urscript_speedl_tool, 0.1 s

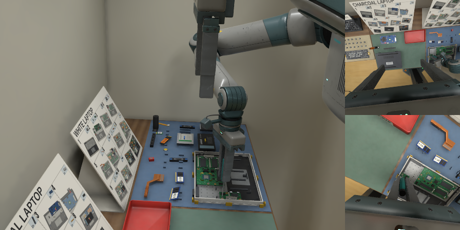R 183 636 1031, -1 100 0, -31 0 95, 19. L 68 223 713, 0 100 0, 0 0 100, 128. Base. Camera 736, 1 39 92, 100 -3 0

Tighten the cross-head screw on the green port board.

speedl(in_tool([0.003, -0.003, 0.010, 0.00, -0.03, -1.88]), a=5) # right
rq_move(254) # right
speedl(in_tool([0.000, 0.000, 0.000, 0.00, 0.00, 0.00]), a=5) # left
rq_move(0) # left
set_base([0.000, 0.000, 0.00])
